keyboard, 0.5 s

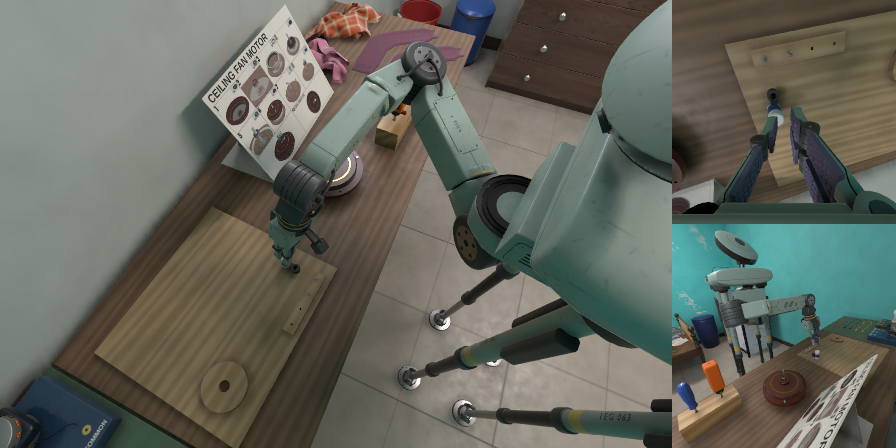R -116 707 303, -21 97 -7, -61 -19 -77, 16. Base. Camera 1602, -1 88 47, 100 1 0

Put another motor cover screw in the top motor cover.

> d33 f25 s60 q12 l15
